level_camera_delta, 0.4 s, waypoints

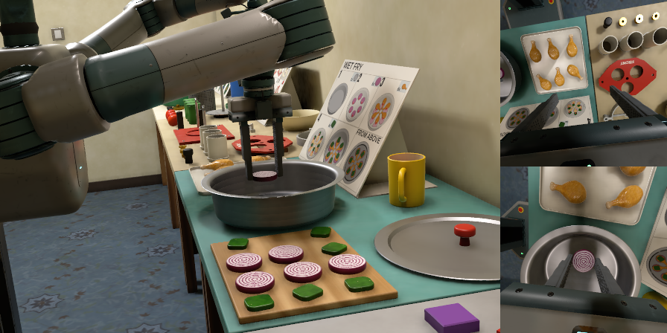R 7 322 1249, 0 100 -1, 98 0 21, 55. L 23 174 1605, 0 100 0, -20 0 98, 128. Base. Camera 391, -2 24 97, 100 7 0

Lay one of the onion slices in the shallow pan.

R500549515501502499497 L500500499500500500500
